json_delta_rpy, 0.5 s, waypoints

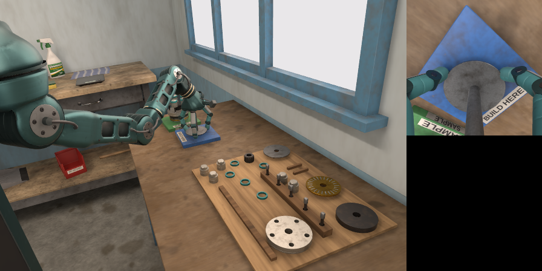R 496 442 31, 0 0 -100, -98 -21 0, 79, tips 0 -49 152, 41 24 152, -41 24 152. Base. Camera 286 -580 498, 20 88 -43, 96 -27 -10

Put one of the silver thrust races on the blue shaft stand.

{"arm": {"position": {"x": 0.2, "y": -0.6, "z": 1.0}, "rotation": {"roll": 0.1, "pitch": -0.1, "yaw": 0.0}, "grip": 0.59, "thumb": {"thumb_x": 0.0, "thumb_y": -5.4, "thumb_z": 0.2}, "index": {"index_x": 4.9, "index_y": 2.8, "index_z": 0.2}, "middle": {"middle_x": -5.2, "middle_y": 3.0, "middle_z": 0.2}}, "base": {"forward": -0.1, "left": 0.0, "turn_left": 0.0}}
